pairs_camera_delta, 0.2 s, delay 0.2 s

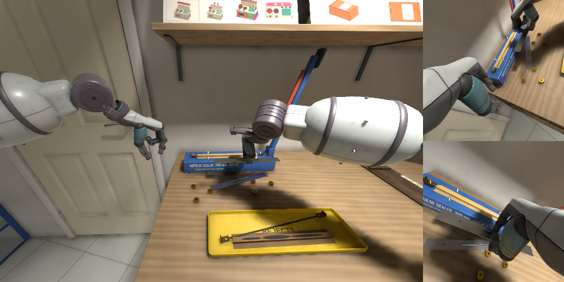R 150 82 599, 0 88 47, 8 -47 88, 0, tips 24 49 133, 27 68 135, 9 56 78. L -214 42 527, 0 90 44, -64 34 -69, 14, tips 22 -33 153, 23 -82 154, 9 -54 93. Base. Head 14 26. Camera 450, 0 -90 -44

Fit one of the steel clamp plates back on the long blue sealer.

R: position x=-63 y=-39 z=+56 rotation rx=-1.1 ry=-0.2 rz=-0.2 grip=+1 thumb thumb_x=+3 thumb_y=+17 thumb_z=-10 index index_x=+4 index_y=-17 index_z=-11 middle middle_x=+0 middle_y=+0 middle_z=+0 | L: position x=+0 y=+1 z=+1 rotation rx=-0.1 ry=+0.0 rz=-0.1 grip=+1 thumb thumb_x=+0 thumb_y=+0 thumb_z=+0 index index_x=-1 index_y=+0 index_z=+0 middle middle_x=+0 middle_y=+0 middle_z=+0 | base forward=+0 left=+0 turn_left=+0.0
